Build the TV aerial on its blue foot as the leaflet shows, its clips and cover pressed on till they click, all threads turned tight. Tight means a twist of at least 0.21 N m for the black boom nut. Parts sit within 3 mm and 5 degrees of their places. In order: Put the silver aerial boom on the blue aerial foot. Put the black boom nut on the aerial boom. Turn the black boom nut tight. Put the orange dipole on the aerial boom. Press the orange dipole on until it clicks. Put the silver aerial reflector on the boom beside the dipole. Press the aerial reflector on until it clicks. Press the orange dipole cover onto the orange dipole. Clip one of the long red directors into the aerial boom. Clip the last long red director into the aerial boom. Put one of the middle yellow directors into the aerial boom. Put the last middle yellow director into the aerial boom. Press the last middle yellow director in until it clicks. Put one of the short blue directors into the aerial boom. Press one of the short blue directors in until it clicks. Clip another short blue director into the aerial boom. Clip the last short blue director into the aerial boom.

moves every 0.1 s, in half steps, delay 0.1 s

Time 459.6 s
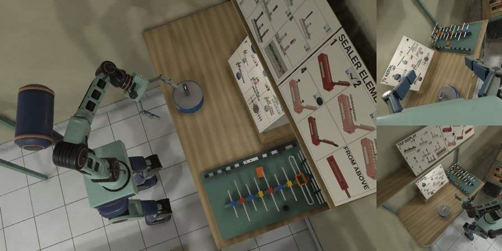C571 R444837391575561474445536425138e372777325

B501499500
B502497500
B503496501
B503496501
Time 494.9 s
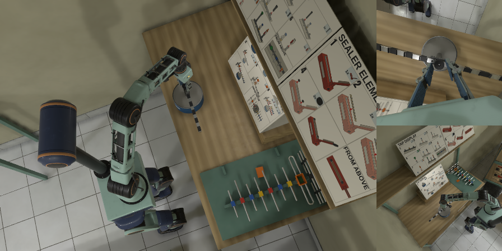C571 R455897438500600500415500553039e413796367

R500500500498386500500
R500500500498384500500e516500493
R500500500500384500500
R500500500500384500500
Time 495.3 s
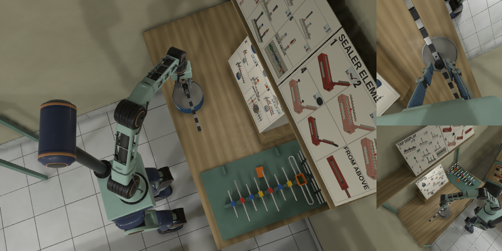C571 R455897438500600500405500470039e417796365

R502500500498386500500
R500500500498384500500
R500500500500384500500
R500500500500384500500
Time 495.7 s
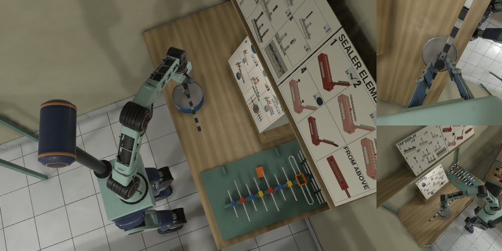C571 R455897438501600500461500408039e422796362

R500500500498384500500
R500500500498390500500
R500500500500408502500e514502493
R500500500500432502500
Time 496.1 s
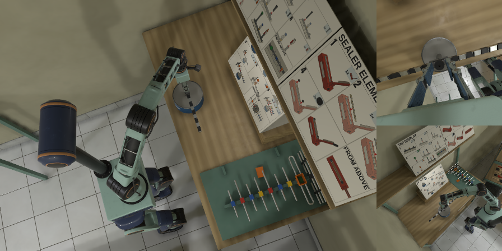C571 R455897438500600499540499408039e427797360

R500500500500464500500
R500500500500488500500
hold
hold
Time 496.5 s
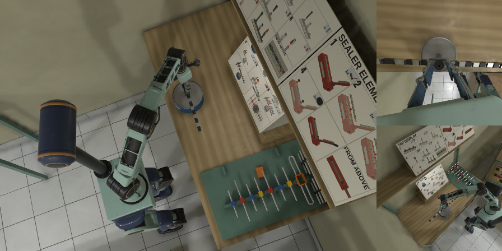C571 R455897438500600499554499416039e428797360

R500500500500500500461
hold
hold
hold
hold
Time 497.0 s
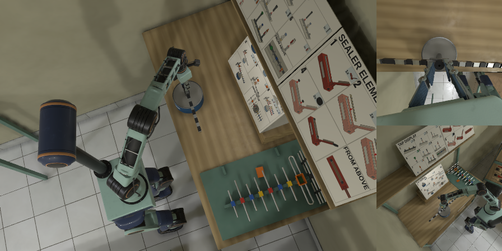C571 R455897438500600499554499416029e428797360

hold
R500500500500506500500
R500500500500528500500
R500500500500554500500
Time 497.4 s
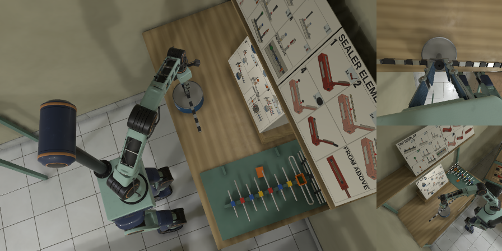C571 R455897438500600499550499414028e427797360

R500500500500580500500
R500500500500604498500
R500500500502612498500
R500500500502616500500
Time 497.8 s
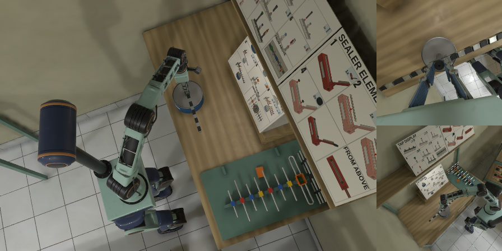C571 R455897438500600499488499401028e423797362

R500500500502616500500
R500500502502614500500
R500500502500616500500
R500500502500616498500e471500514
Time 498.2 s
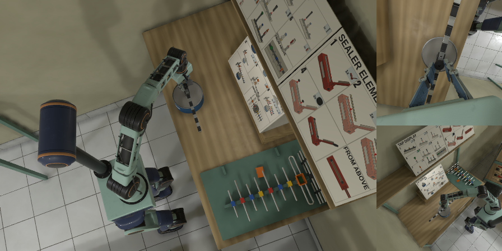C571 R455897438500600499416499445028e419796364

R500500502502614498500
R502500502502614498500
R502500502502616498500
R502502502500612498500
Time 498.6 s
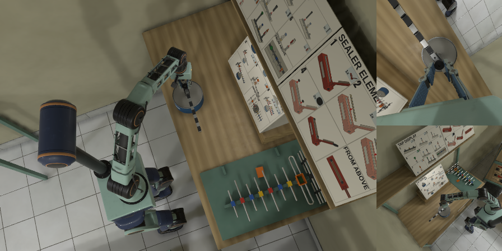C571 R455897438500600499404500528028e414796366

R502502502500614498500
R502502502500616498500e471504516
R502502502500616498500
R502502502500614498500
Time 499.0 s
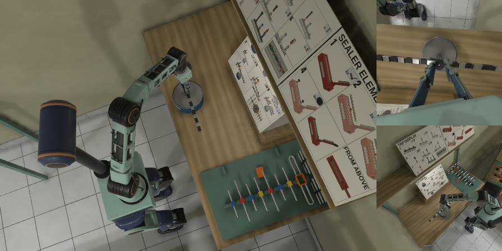C571 R455897438500600499459501591028e408797370

R502502500500616498500
R502502500500614498500
R502502500500616498500
R502502500500616500500
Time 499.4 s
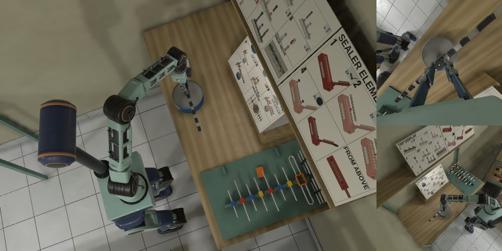C571 R455897438500600500543500590028e404798372

R502502500500614500500e471514518
R502502500500614498500
R502502500498596498500
R502502498498568500500
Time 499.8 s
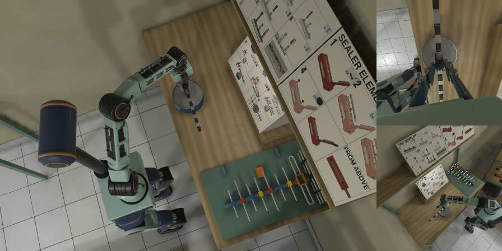C571 R455897438500600500596500528028e399801376

R500502498500538500500
hold
hold
hold
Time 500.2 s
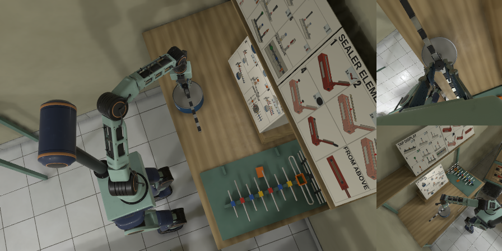C571 R455897438500600500600500504028e398802376

R500502498500500500511
hold
hold
hold
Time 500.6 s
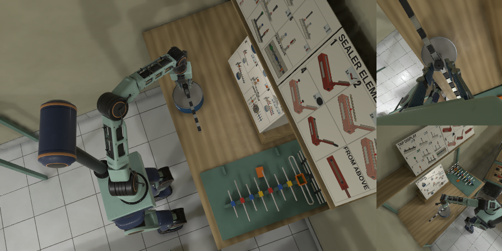C571 R455898438500600500600500504039e398801376

R500500502500484500500
R500500502500460500500
R500500500500432500500
R500498498500404500500
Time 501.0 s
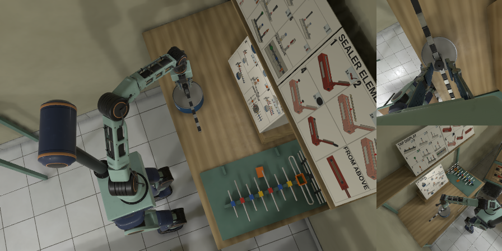C571 R455898438500600500595500532039e399801375

R500498500500390500500
R502498500500384500500
R500500500500386500500
R500500500500386500500
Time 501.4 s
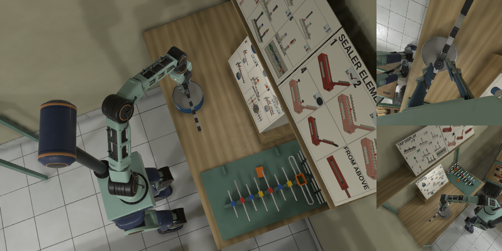C571 R455897438500600499539500592039e405798372

R500500500500384500500e517494489
R500500500500386500500
R500500500500386500500
R500498500500384500500
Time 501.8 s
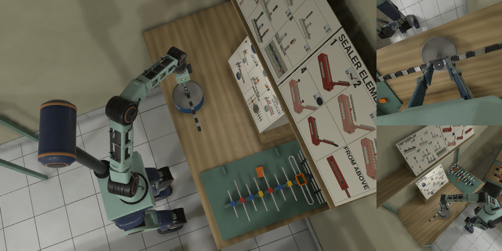C571 R455898438500600500455501589039e409797369

R500498500500386500500
R500500500500386500500
R500500500498382500500
R500500500498386500500
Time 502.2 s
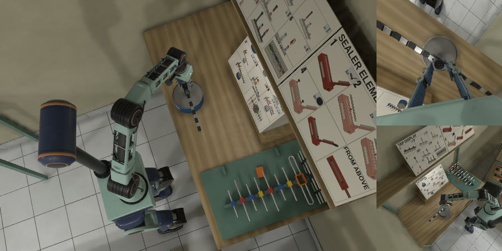C571 R455897438500600499403501523039e414796366

R500500500500386500500
R500500500500386500500
R500500500500384500500e516500493
R500500500498384500500
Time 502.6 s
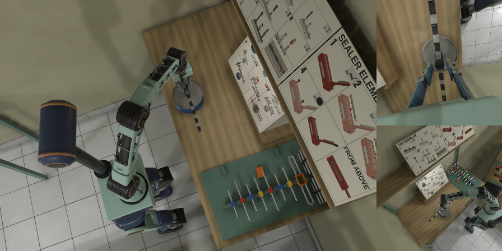C571 R455897438500600500419500441039e419796363

R500500500498384500500
R500500500500386500500
R500500500500384500500
R500500500498384500500
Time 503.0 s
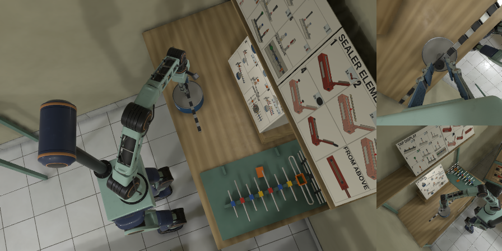C571 R455897438501600500493500400039e424797361

R500502500498398500500
R500500500500416502500
R500498500500446502500
R502500500500476500500
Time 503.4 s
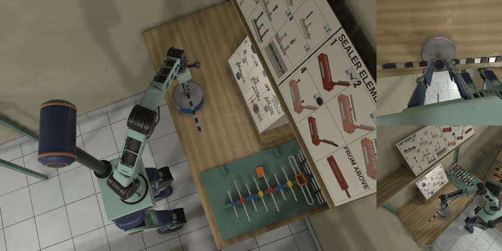C571 R455897438500600499552499415039e428798359

hold
hold
hold
R500500500500500500461
hold
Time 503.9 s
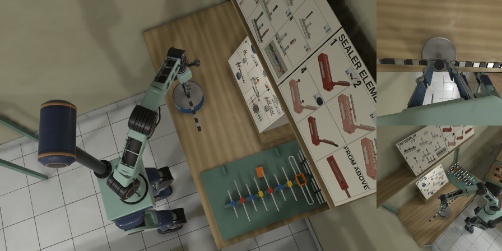C571 R455897438500600499554499416039e428798359

hold
hold
hold
hold
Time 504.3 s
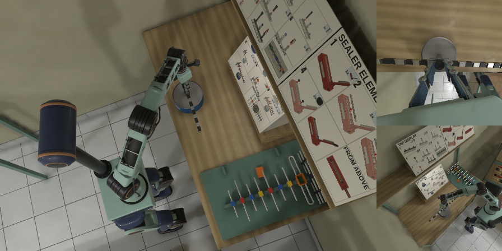C571 R455897438500600499554499416028e428798359

R500500500500516500500
R500500500500540500500
R500500500500568500500
R500500500500594500500
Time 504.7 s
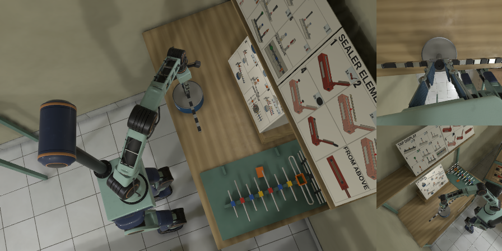C571 R455897438500600499536499407028e426797360

R500500500502610500500
R500500500502614498500e469494512
R500500500500616498500
R500500502502614500500
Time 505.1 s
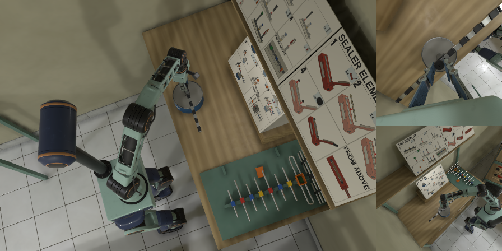C571 R455897438500600499457499410028e421797363

R500500502502616500500
R500500502502614498500
R500500502500614498500
R500500502500612498500
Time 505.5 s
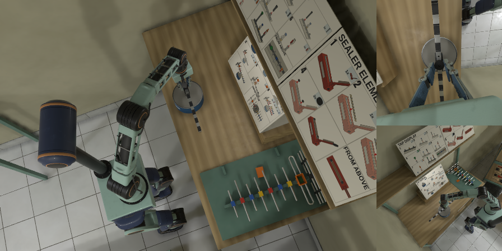C571 R455897438500600499403500474028e417796365

R502500502502616498500
R502500502502616498500e471500514
R502500502500614498500
R502500502500616498500
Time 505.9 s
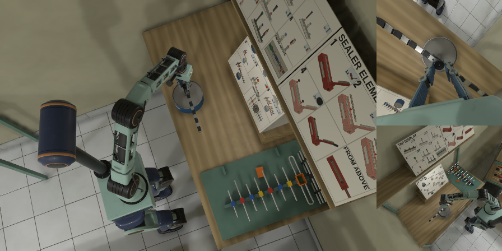C571 R455897438500600499418500557028e411797368

R502500502500614498500
R502502502500614498500
R502502502500616498500
R504502500500616498500
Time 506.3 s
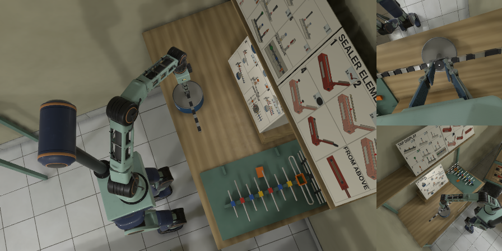C571 R455897438500600499490501599028e407798370

R504502500500616498500e473510518
R502502500500616498500
R502502500500616498500
R502502500500616500500
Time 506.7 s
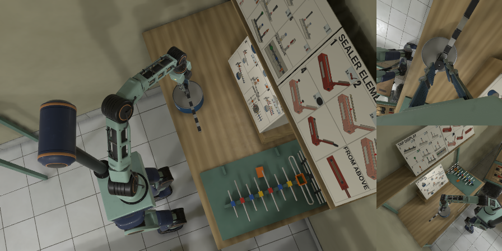C571 R455897438500600500569500572028e402799374

R502502498500604500500
R502502498500586500500
R502502498498554500500
R500502498498524500500
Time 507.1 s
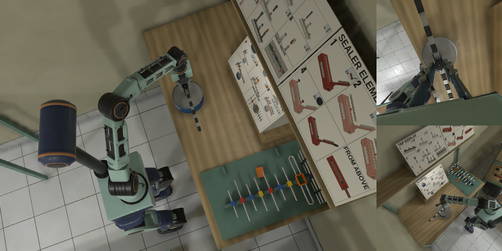C571 R455897438500600500599500510028e398801376

hold
hold
R500502498500500500511
hold
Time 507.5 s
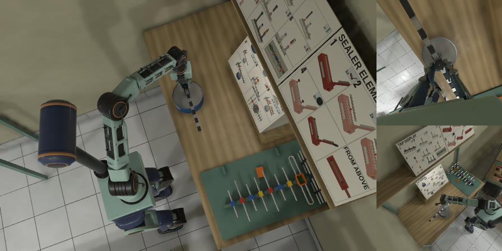C571 R455897438500600500600500504028e398801376

hold
hold
R500500500500494500500
R500500500500472500500
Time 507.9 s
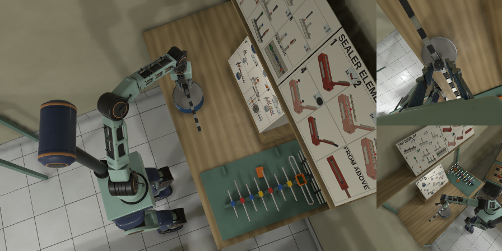C571 R455898438500600500600500505039e398801376

R500500500500446500500
R500498500500418500500e510494493
R500498500500398500500
R500498502500386500500
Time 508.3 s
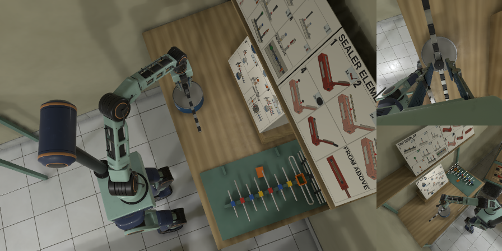C571 R455898438500600499586500551039e401800374

R502500500500386500500
R500500500500386500500
R500498500500384500500
R500498500500386500500
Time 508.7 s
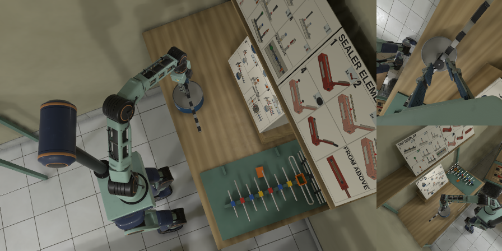C571 R455897438500600499518501598039e406798371

R500500500500386500500
R500500500500386500500
R500500500500384500500
R500500500498386500500
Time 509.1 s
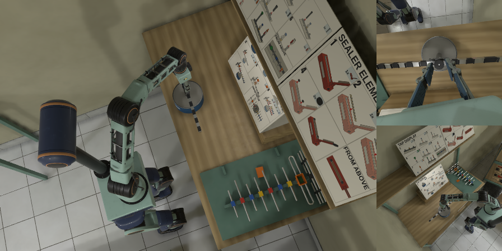C571 R455897438500600500436500577039e412797367

R500500500498386500500e516500493
R500500500500384500500
R500500500500384500500
R500500500498384500500
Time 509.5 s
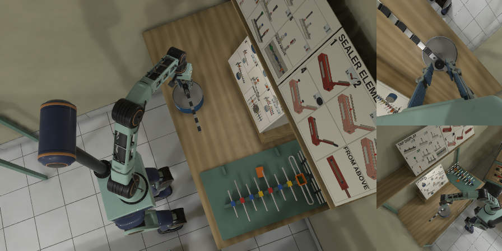C571 R455897438501600500400501502039e416796365

R500500500498384500500
R500500500500384502500
R500500500500388502500
R500500500498386500500
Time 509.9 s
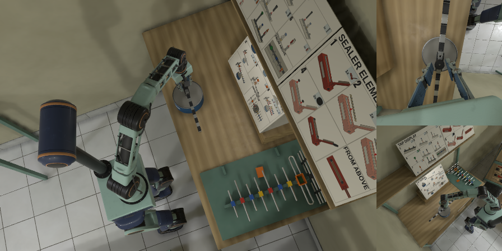C571 R455897438500600500434500425039e421797362

R500500500498384500500
R500500500500384500500e517502491
R500500500500390500500
R500500500500408500500
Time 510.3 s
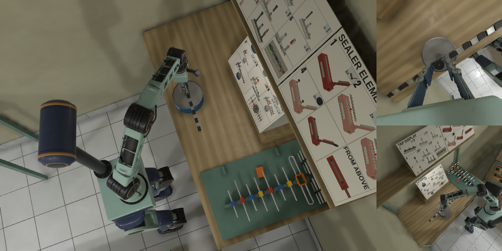C571 R455897438500600499514499401039e425797361

R500500500500430500500
R500500500500462500500
hold
R500500502500498500500
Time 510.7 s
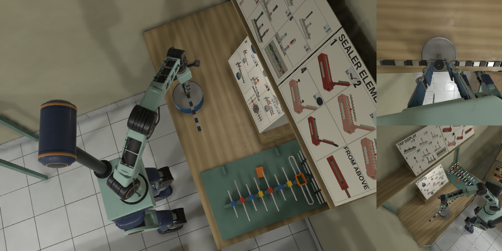C571 R455897438501600499554499416039e427798360

hold
R500500500500500500461
hold
hold
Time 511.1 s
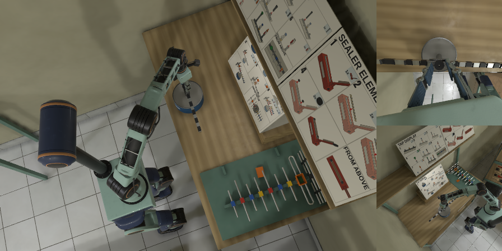C571 R455897438501600499554499416035e428798360

hold
hold
hold
R500500500500506500500
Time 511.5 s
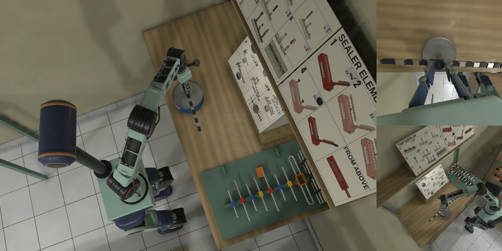C571 R455897438501600500554499416028e427798360

R500500500500528500500
R500500500500554500500
R500500500500582500500
R500500500502602500500
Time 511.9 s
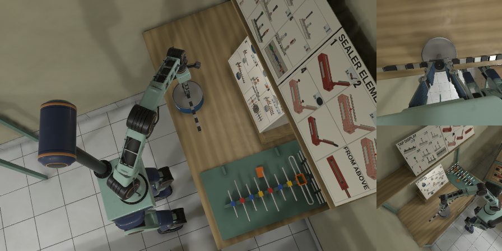C571 R455897438501600499528499404028e425797361

R500500500502612500500
R500500500502614500500
R500500502502614500500
R500500502502616500500e471496512
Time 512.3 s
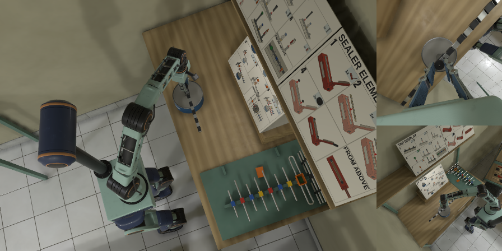C571 R455897438500600499448499415028e421797363

R500500502502618498500
R500500502502616498500
R500500502502616498500
R500500502502616498500
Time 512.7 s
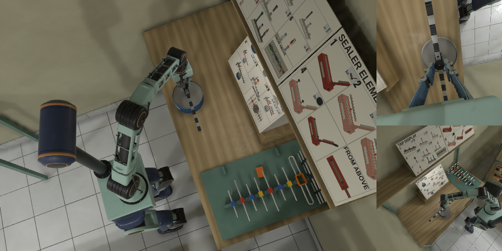C571 R455897438500600499401499486028e416796365

R502500504500614498500
R502500504500614498500
R502502502500612498500
R502502502502614498500
